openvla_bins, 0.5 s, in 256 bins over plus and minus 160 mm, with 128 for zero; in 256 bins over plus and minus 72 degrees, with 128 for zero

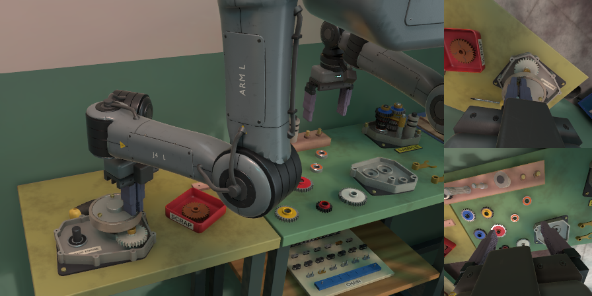R 263 -91 1249, -5 87 50, 91 -16 38, 94. L -177 115 974, -5 87 49, -67 33 -66, 8. Base. Camera 682, 5 -87 -50

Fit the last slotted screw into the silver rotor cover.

128 128 128 128 128 128 255 128 127 127 124 201 170 15 128 128 128
